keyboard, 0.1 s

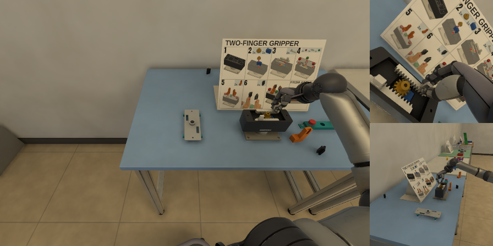R 349 430 455, -9 100 2, 2 -2 100, 3, tips 14 31 105, 21 46 106, 6 47 105, -9 37 47. Base. Head -20 49. Camera 538, 0 75 66, 100 0 0

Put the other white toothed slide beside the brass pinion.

> a1 f3 x3 thumb -1 -3 1 index 1 2 0 middle 0 2 1
